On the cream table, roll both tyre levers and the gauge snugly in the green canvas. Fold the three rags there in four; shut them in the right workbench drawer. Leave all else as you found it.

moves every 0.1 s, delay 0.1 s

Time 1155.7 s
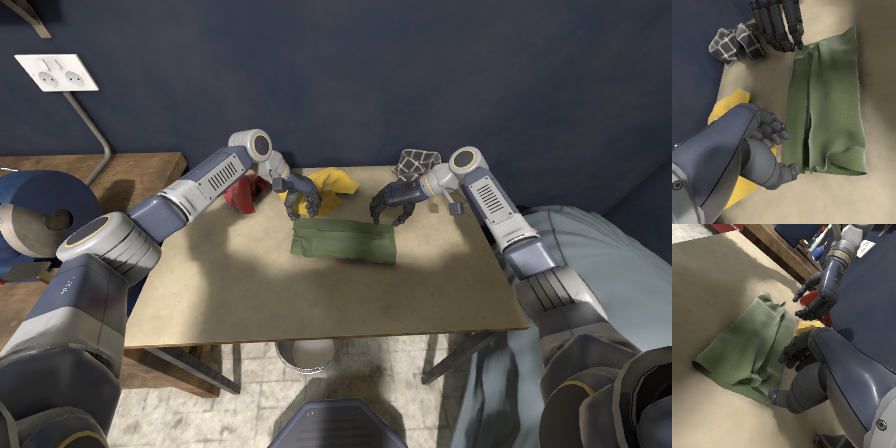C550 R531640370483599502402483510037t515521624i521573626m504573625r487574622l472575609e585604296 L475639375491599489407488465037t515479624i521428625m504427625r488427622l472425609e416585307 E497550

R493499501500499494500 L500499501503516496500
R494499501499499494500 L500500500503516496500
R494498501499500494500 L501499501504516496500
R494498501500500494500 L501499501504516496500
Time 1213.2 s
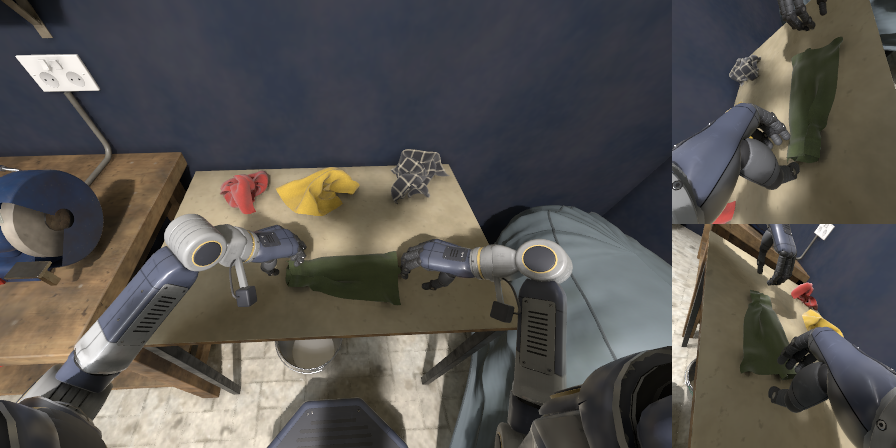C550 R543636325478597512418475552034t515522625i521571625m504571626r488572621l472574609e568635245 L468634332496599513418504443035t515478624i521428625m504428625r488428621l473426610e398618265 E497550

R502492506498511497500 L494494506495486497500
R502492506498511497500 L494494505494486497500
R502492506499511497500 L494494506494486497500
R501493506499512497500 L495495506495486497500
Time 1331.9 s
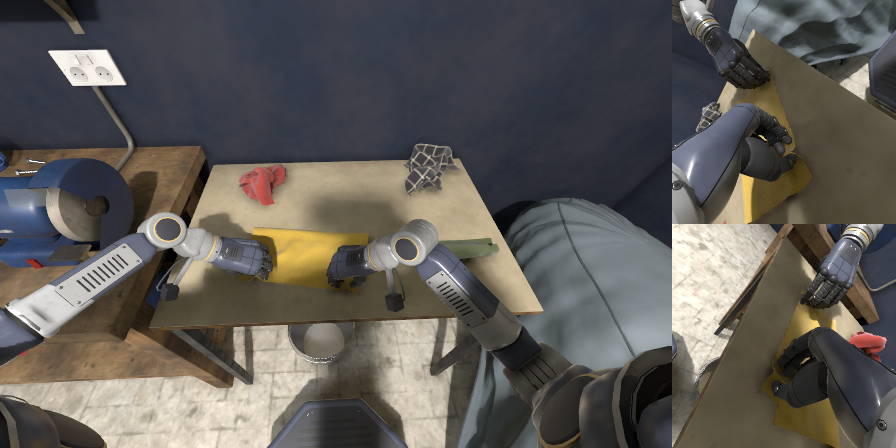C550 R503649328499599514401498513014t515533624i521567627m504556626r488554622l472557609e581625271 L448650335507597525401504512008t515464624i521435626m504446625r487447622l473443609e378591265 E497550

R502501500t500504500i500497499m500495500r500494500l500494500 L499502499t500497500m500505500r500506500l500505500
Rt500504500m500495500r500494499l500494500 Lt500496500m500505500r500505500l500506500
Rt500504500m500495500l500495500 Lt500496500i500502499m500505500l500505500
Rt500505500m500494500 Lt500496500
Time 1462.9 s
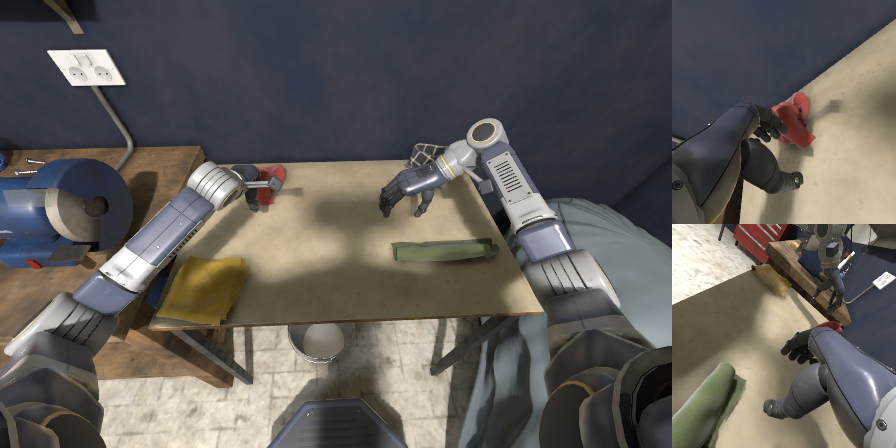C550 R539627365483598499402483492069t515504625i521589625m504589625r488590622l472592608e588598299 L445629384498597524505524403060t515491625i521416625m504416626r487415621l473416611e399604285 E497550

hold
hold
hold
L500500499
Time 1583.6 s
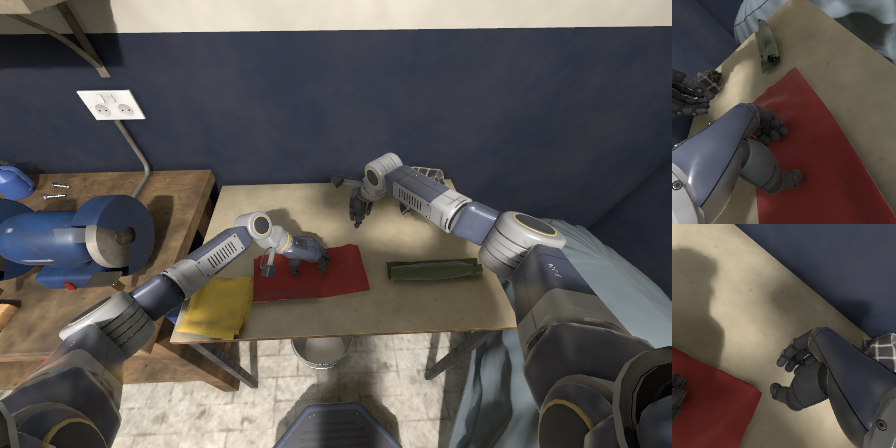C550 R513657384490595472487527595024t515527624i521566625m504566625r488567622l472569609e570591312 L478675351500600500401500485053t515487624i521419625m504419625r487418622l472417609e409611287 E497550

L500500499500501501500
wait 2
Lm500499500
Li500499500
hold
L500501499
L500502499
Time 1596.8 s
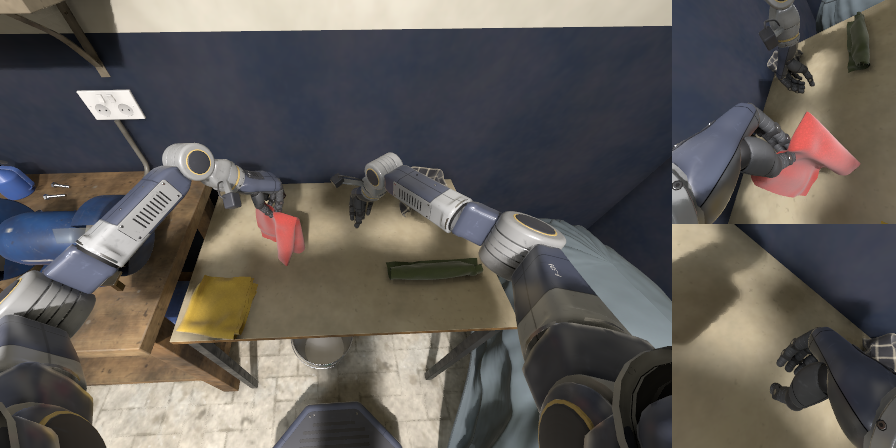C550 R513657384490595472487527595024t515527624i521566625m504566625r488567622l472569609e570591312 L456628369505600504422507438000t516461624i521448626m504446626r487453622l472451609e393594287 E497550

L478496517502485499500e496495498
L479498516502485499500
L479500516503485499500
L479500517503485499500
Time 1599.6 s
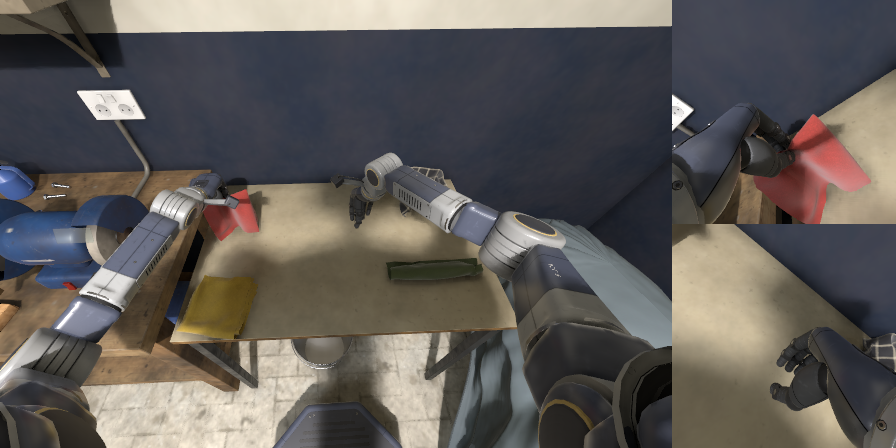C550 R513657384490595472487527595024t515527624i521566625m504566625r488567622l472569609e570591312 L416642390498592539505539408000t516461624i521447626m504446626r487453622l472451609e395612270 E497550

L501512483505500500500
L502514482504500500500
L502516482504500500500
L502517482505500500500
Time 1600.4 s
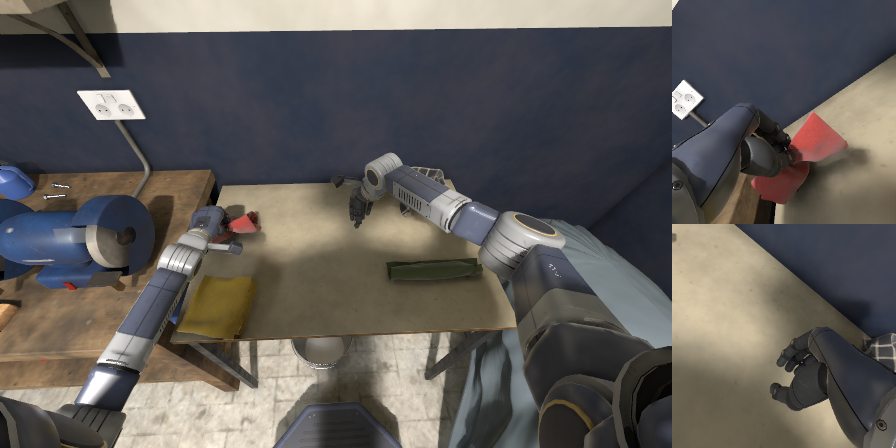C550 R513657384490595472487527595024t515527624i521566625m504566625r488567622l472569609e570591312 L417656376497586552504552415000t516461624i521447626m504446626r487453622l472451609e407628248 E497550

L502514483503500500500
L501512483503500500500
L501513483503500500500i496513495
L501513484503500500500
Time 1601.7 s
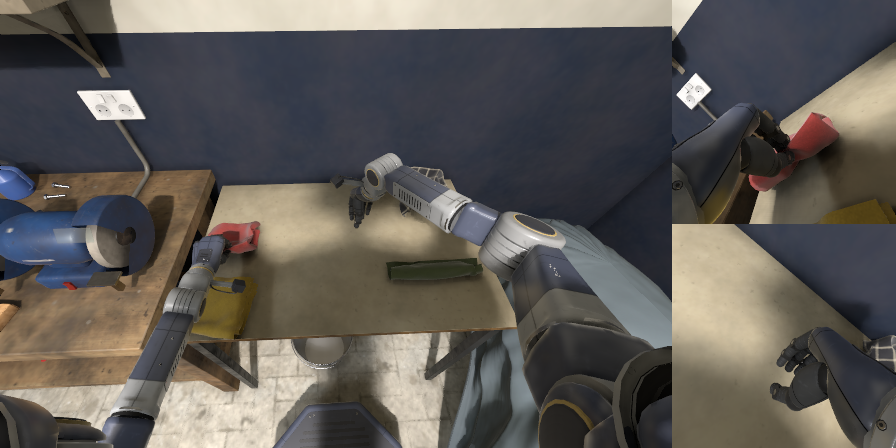C550 R511657384491596475480523595032t515523624i521571625m504571625r488571622l472574609e571592311 L417666365497581559505559419000t515460624i520447626m504446626r487453622l472451609e416632236 E497550

R487495498508485503500l500506500
R487496498508485503500
R488496498508485503500
R488495498507485503500
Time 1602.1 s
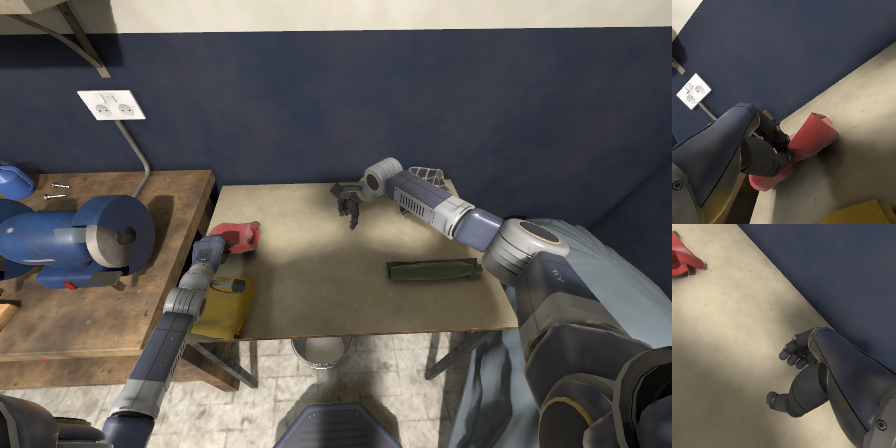C550 R505655384492599486455509589050t515514624i521579625m504579625r488580622l472582609e573594310 L417666365497581559505559419000t515460624i520447626m504446626r487453622l472451609e416632236 E497550

R488495497507485503500
R488496497508485503500e500503499
R488495497508485503500
R488495498508485503500
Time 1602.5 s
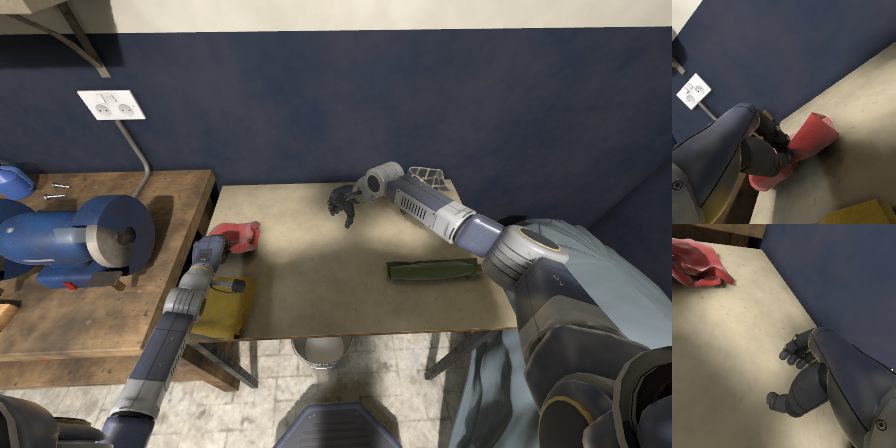C550 R500653384491599495438498578050t515514624i521579625m504579625r488580622l472582609e573596309 L417666365497581559505559419000t515460624i520447626m504446626r487453622l472451609e416632236 E497550

R488496497507485503500
R486498496505486503500
R484500495503486503500
R483500494503487502500
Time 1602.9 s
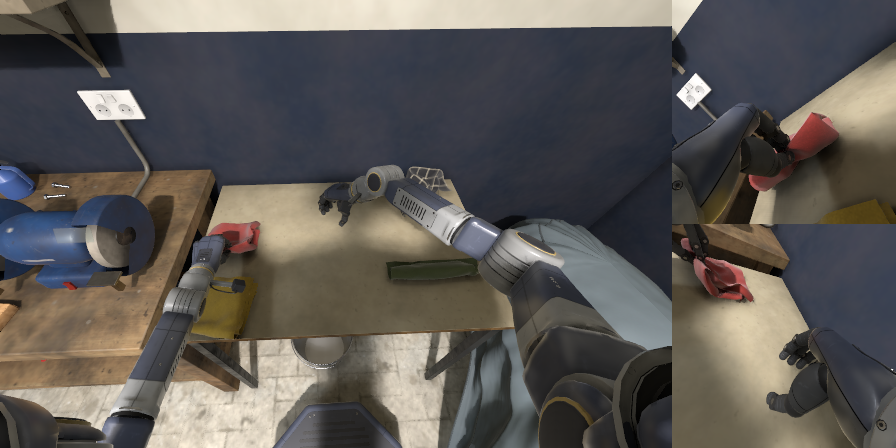C550 R494652384487599501423489562050t515514624i521579625m504579625r488580622l472582609e570599308 L417666365497581559505559419000t515460624i520447626m504446626r487453622l472451609e416632236 E497550

R483500494503487503500
R483500494502487503500
R484500494502487503500
R483500494503488503500
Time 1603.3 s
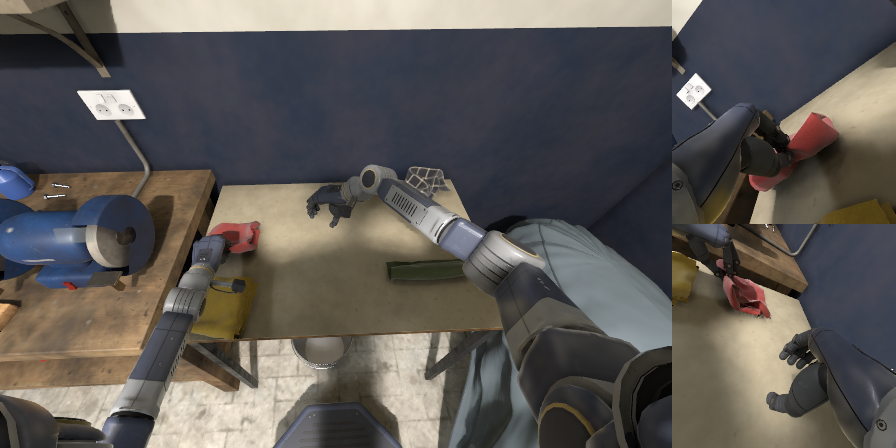C550 R486652382483599502412484545050t515514624i521579625m504579625r488580622l472582609e563600310 L417666365497581559505559419000t515460624i520447626m504446626r487453622l472451609e416632236 E497550

R483500494503488503500
R483500494502487503500
R484500495502487503500
R484500495503487502500
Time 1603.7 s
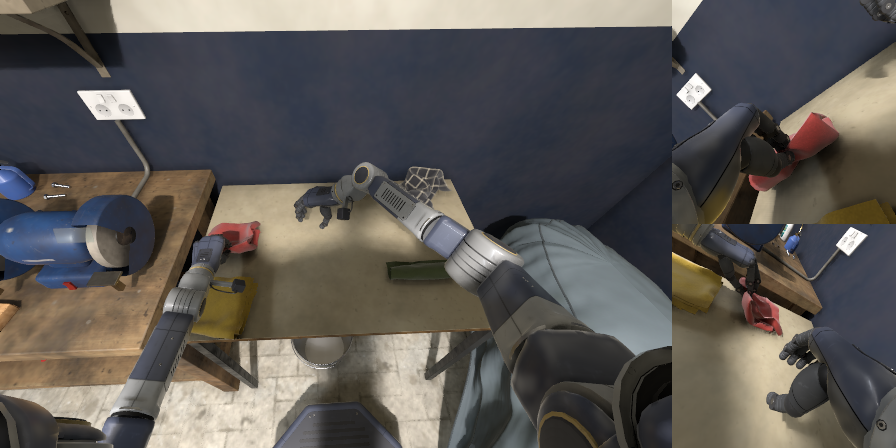C550 R477653380478597502406478525050t515514624i521579625m504579625r488580622l472582609e555600311 L417666365497581559505559419000t515460624i520447626m504446626r487453622l472451609e416632236 E497550

R484499495503487502500
R483499495502487503500
R484500494502488503500
R491499495502493502500
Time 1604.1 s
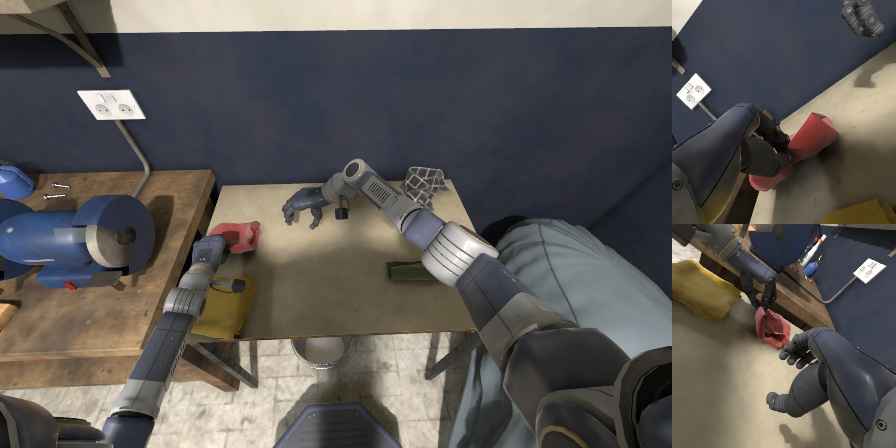C550 R471653378474597501404474507050t515514624i521579625m504579625r488580622l472582609e543596313 L417666365497581559505559419000t515460624i520447626m504446626r487453622l472451609e416632236 E497550

R498499497
R502499499
hold
hold
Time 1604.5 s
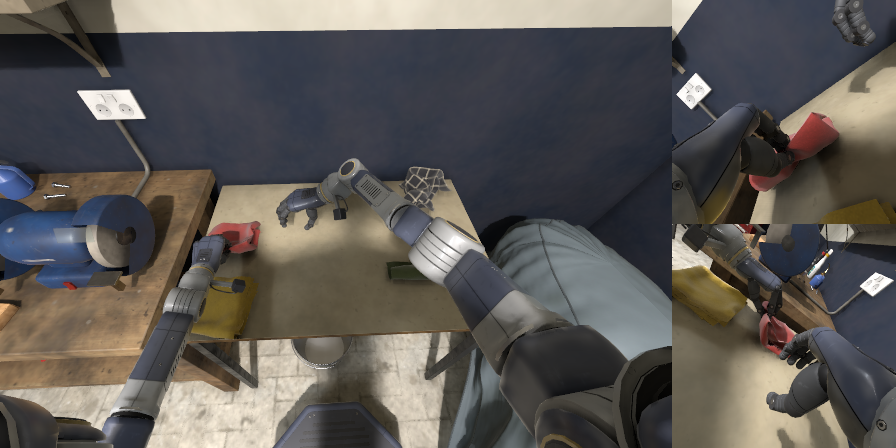C550 R469653378473596501404473503050t515514624i521579625m504579625r488580622l472582609e542596313 L418666365497581559505559419000t515460624i520447626m504446626r487453622l472451609e416632236 E497550

hold
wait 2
R502498498
hold
hold
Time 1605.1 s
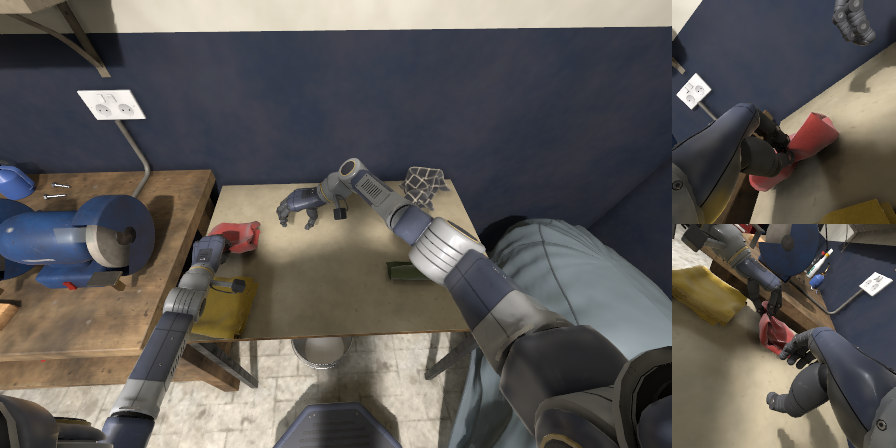C550 R469653378473596501404473503050t515514624i521579625m504579625r488580622l472582609e543596313 L417666365497581559505559419000t515460624i520447626m504446626r487453622l472451609e416632236 E497550

hold
L501503494502501504500
L502507490504501507500
L502508488505501507500
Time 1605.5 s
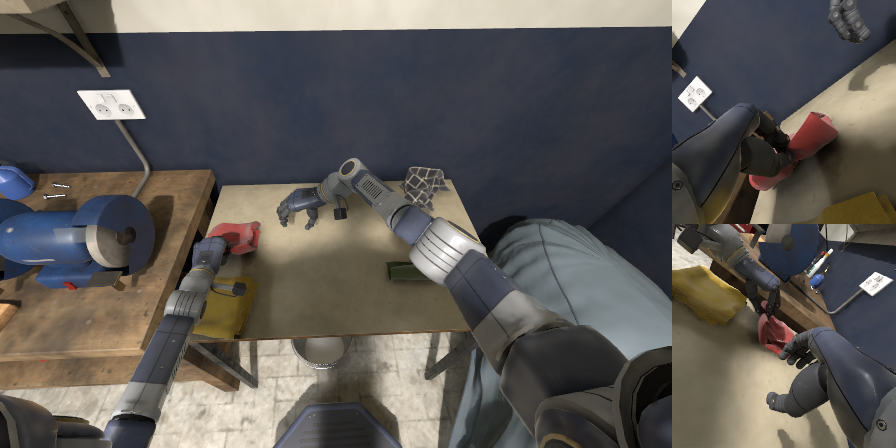C550 R469653378473596501404473503050t515514624i521579625m504579625r488580622l472582609e543596313 L418668363494579561501561421000t515460624i520447626m504446626r487453622l472451609e419633234 E497550

L503507489505502507500
L502506491504502507500
L502506492504502506500
L503505492504503504500e496498495
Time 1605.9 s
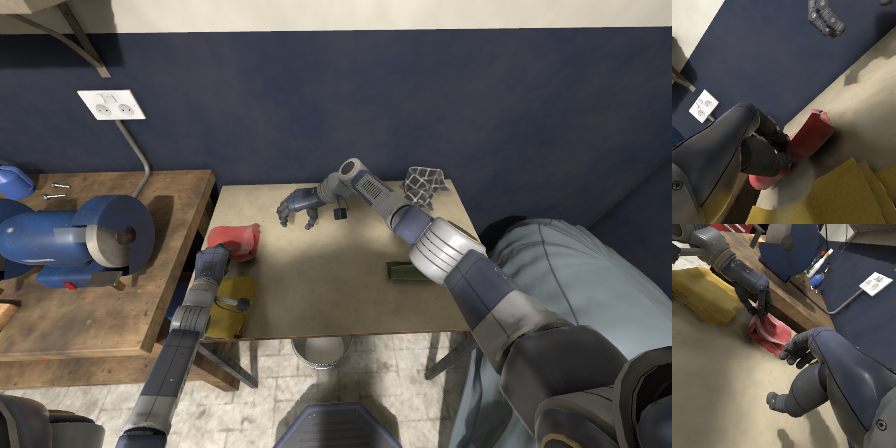C550 R469653378473596501404473503050t515514624i521579625m504579625r488580622l472582609e543596313 L418671359488573567491567426000t515460624i520447626m504446626r487453622l472451609e424634230 E497550

L502505492504503504500e487495496
L500503494e490496498
L500501497e496499500
Le499500501
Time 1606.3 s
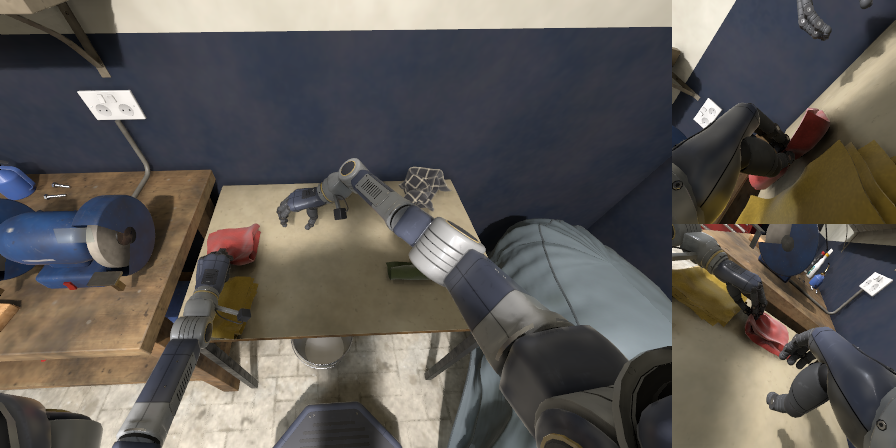C550 R469653378473596501404473503050t515514624i521579625m504579625r488580622l472582609e543596313 L418672358487571570488569428000t515460624i520447626m504446626r487453622l472451609e420632229 E497550

hold
hold
hold
L501498498t502481493i500512495m500506497r500498500l500499500
L501498497t501494497i500500499m500498498r500492500l499495500
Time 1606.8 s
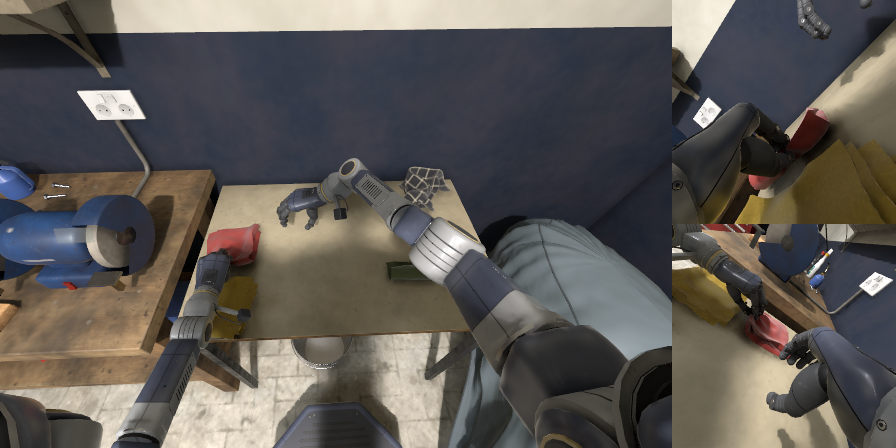C550 R469653378473596501404473503050t515514624i521579625m504579625r488580622l472582609e543596313 L418672357487571569488568428000t515460624i521446626m504446626r487452622l472450609e420632229 E497550

L501498497t500508500i500491499m500490499r500483500l499484501
Lt500514500i499486500m500488499r499482500l499481500e496499500
L500498498t500516501i500486499m500488500r501487500l501487500
L500497497t500509500i500492499m500494500l501493499e494498499
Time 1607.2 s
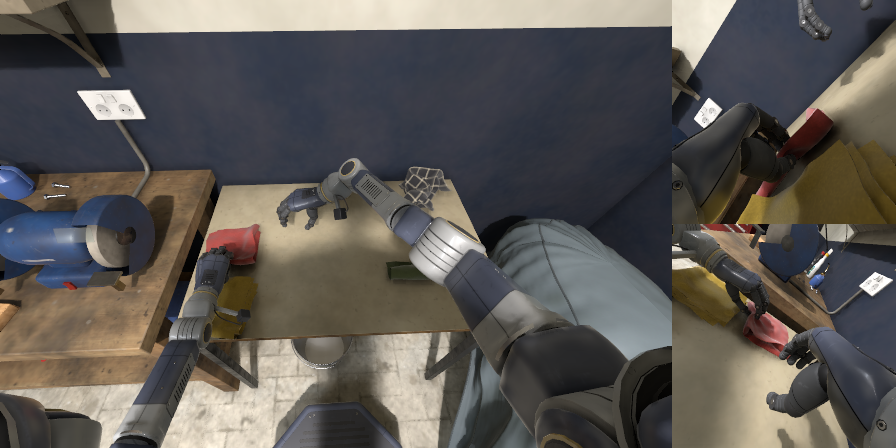C550 R469653378473596501404473503050t515514624i521579625m504579625r488580622l472582609e543596313 L418671357487571569488568428026t515473624i521432626m504433625r487433622l472432610e419632228 E497550

L500497493499500499500t500503500i500499499m500498500r501498500e487494497
R501499498 L500497489498501498500t500499500i500501500m500501500e479490494
L499497488497501497500e477488494
L499497488497501497500e478488495
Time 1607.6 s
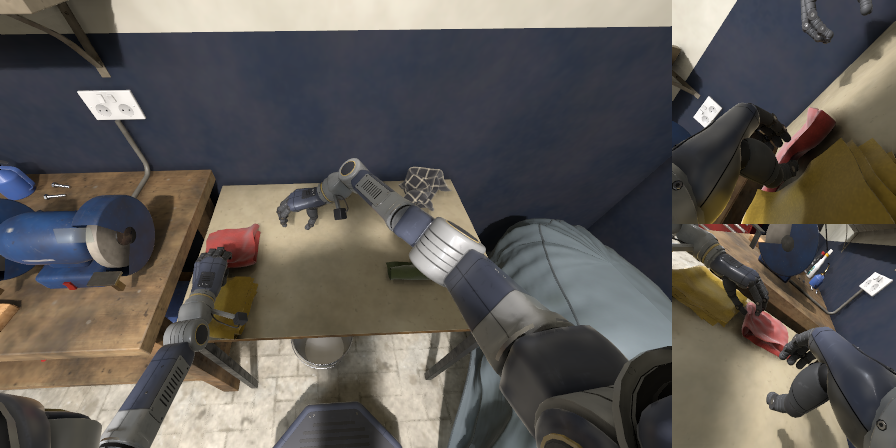C550 R469653378473596501404473503050t515514624i521579625m504579625r488580622l472582609e543596313 L418671353490573567489567426027t515474624i521432625m504433625r488432622l472430609e411628225 E497550

L500497488497502497500e480488495
L500497489497501497500e482489495
L499495492496500498500e487491497
L500492496496501498500e492494498
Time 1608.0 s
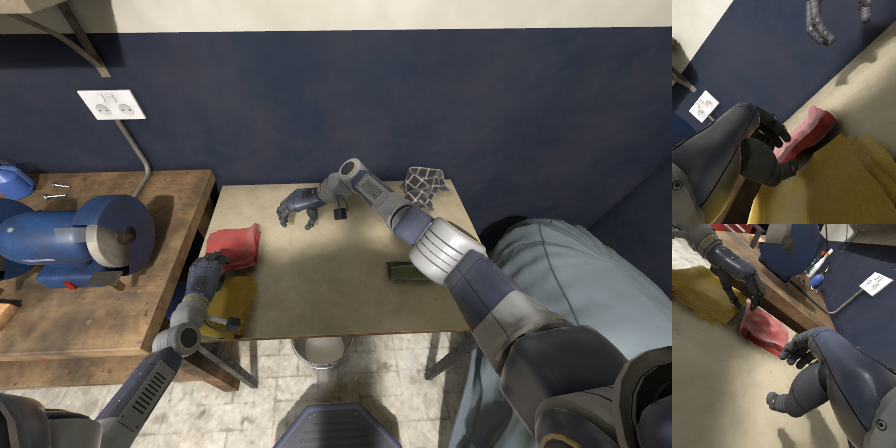C550 R469653378473596501404473503050t515514624i521579625m504579625r488580622l472582609e543596313 L417670349493577564491563423026t515473624i521433625m504433625r488432622l472430609e404623223 E497550

L500490498497501498500e490494500
L501490498497501499500e485490503
L501489497495501499500e471479509
L500487496493501498500e453463519
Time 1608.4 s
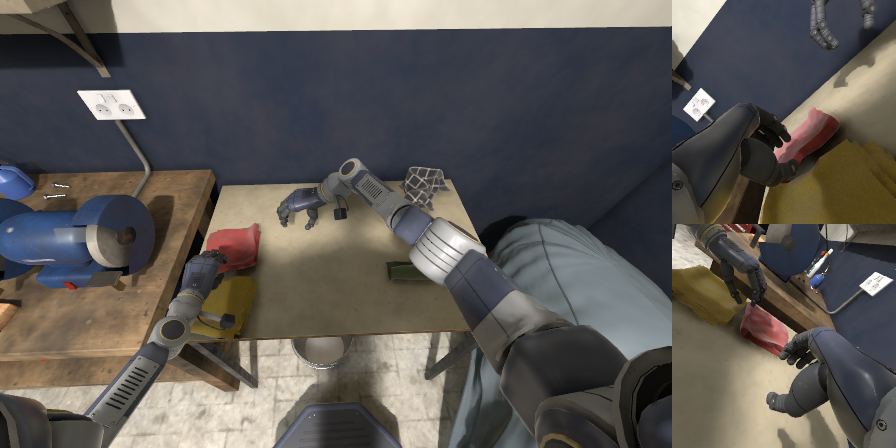C550 R469653378473596501404473503050t515514624i521579625m504579625r488580622l472582609e543596313 L417665348496580559491559420026t515473624i521433625m504433625r488432622l472430609e396618225 E497550

L500485495492501497500e447451528
L500483496492501497500e454447532
L500482496491501497500e464448531
L501481495491501497500e473449529
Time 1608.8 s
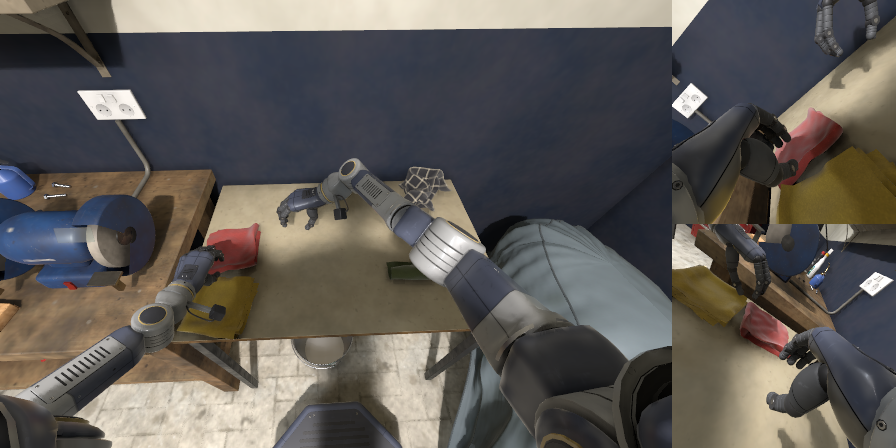C550 R469653378473596501404473503050t515514624i521579625m504579625r488580622l472582609e543596313 L417658346501588547491547412026t515473624i521433625m504433625r488432622l472430609e377596237 E497550

L501482496492501497500e482456526
hold
L501497498
hold
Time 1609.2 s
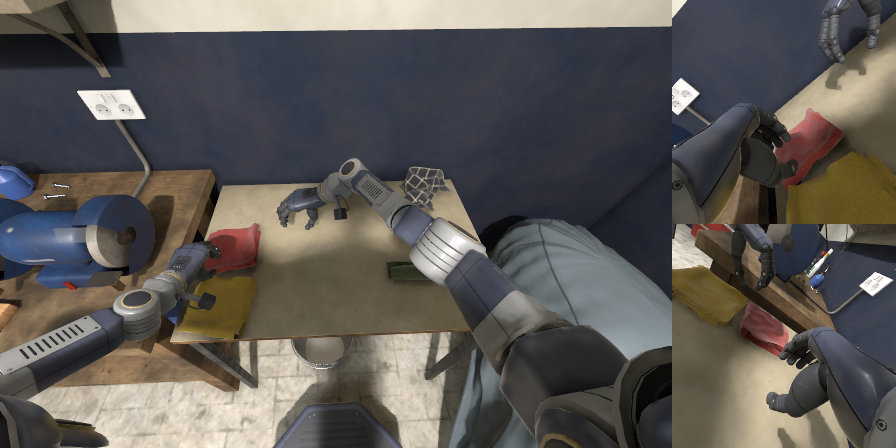C550 R469653378473596501404473503050t515514624i521579625m504579625r488580622l472582609e543596313 L417654345504591542492542410026t515473624i521433625m504433625r488432622l472430609e372584242 E497550

hold
hold
R516497501500507500500e526507497
R531495503500515500500
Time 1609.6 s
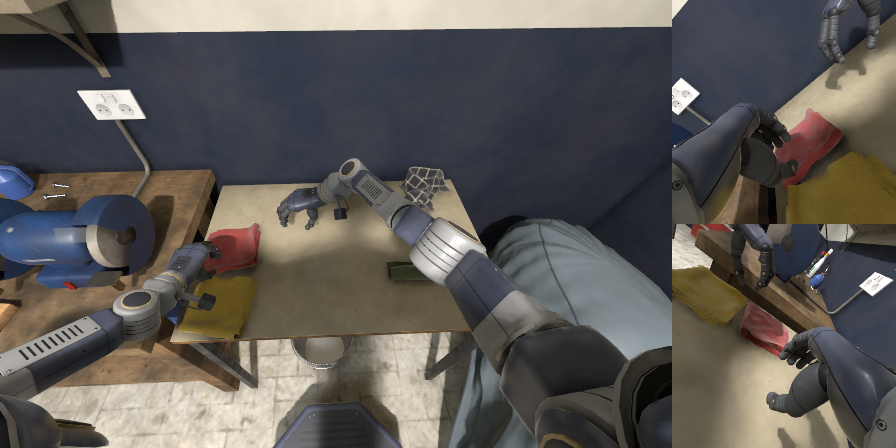C550 R474652379474597503404474510050t515514624i521579625m504579625r488580622l472582609e548597313 L417654345504591542492542410026t515473624i521433625m504433625r488432622l472430609e372584242 E497550

R537495502500517501500
R536493502501517502500
R534494502501517501500
R533494502500517501500
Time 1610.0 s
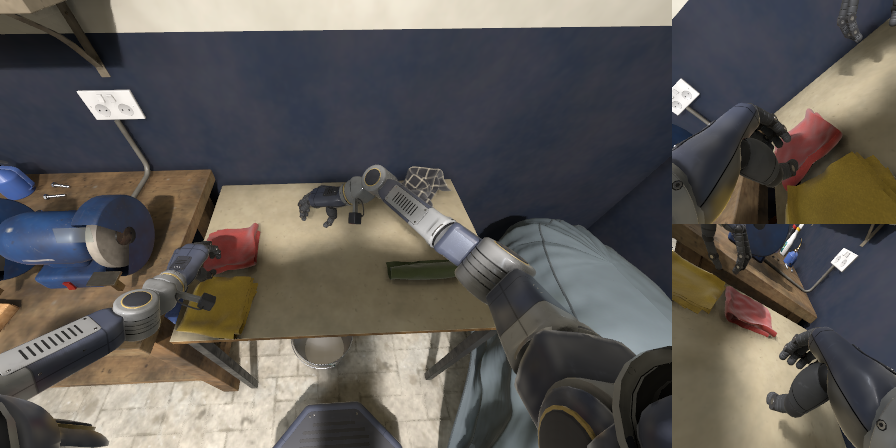C550 R487650380474596510409472532050t515514624i521579625m504579625r488580622l472582609e567604306 L417654345503591542492542410026t515473624i521433625m504433625r488432622l472430609e371584242 E497550

R534494503500517501500e531505484
R535494504501517501500e529502484
R535494503501517501500
R534494503500517501500
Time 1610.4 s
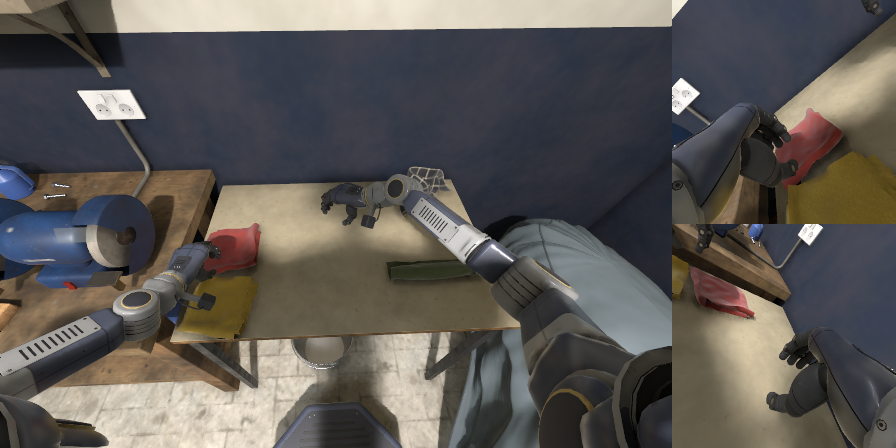C550 R504647382476595518423470556050t515514624i521579625m504579625r488580622l472582609e580607298 L417654345503591542492542410026t515473624i521433625m504433625r488432622l472430609e372585242 E497550

R534494503500517501500
R533495503500517501500
R531498504501516500500
R528500505501516500500e509504488
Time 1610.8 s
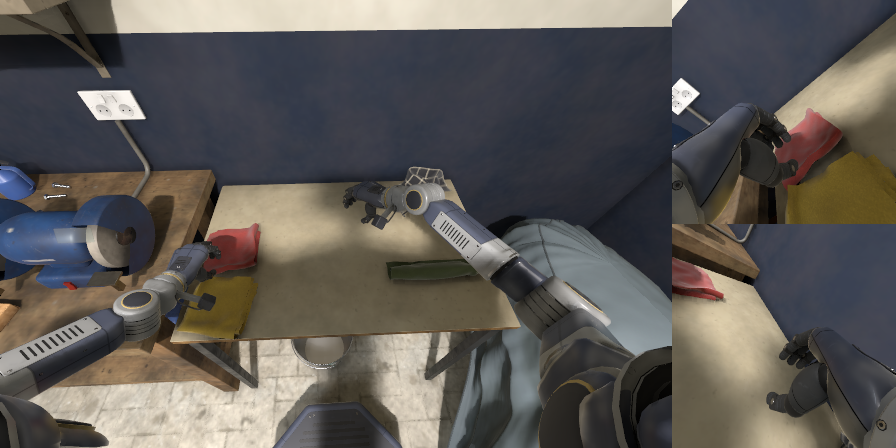C550 R516646384480595524438469572050t515514624i521579625m504579625r488580622l472582609e587609290 L417654345503591542492542410026t515473624i521433625m504433625r488432622l472430609e372585242 E497550

R527501505501515500500
R527501505501515500500
R527501505501515500500
R527501505501514500500
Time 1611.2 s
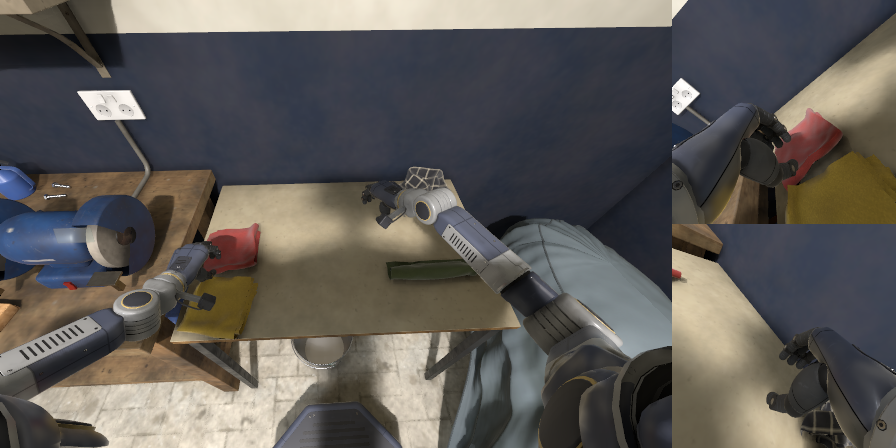C550 R528647387485595529456467584050t515514624i521579625m504579625r488580622l472582609e589613284 L417654345503591542492542410026t515473624i521433625m504433625r488432622l472430609e372585243 E497550

R527501505502514500500
R527501505502515500500
R527502505501515501500
R527501505501515501500
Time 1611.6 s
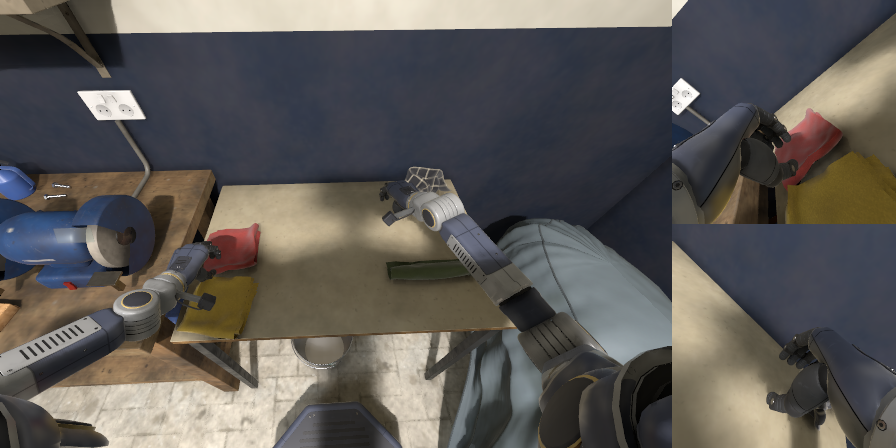C550 R540647389491594533476465591050t515514624i521579625m504579625r488580622l472582609e586618279 L417654345503591542492542410026t515473624i521433625m504433625r488432622l472430609e372585243 E497550

R527501505502515500500
R527501505502515500500e493507496
R526501505501515500500
R525501506501514500500
